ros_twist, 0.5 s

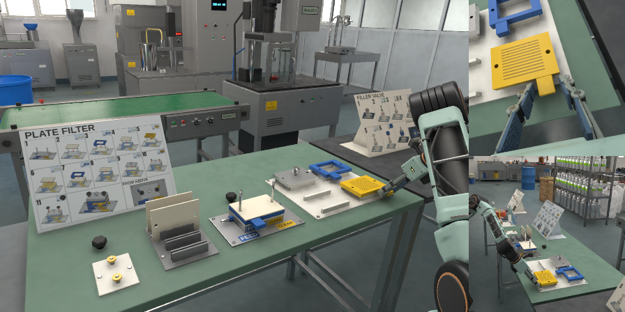R 476 -522 37, 57 -5 -82, -9 -100 0, 50. Base. Camera -54 510 577, 76 -52 -39, -56 -83 2

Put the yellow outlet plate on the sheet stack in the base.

twist: {linear: {x: 0.000, y: 0.000, z: 0.001}, angular: {x: 0.00, y: 0.00, z: 0.00}}
gripper: {position: 0.000}
cmd_vel: {linear: {x: 0.000, y: 0.000}, angular: {z: 0.000}}
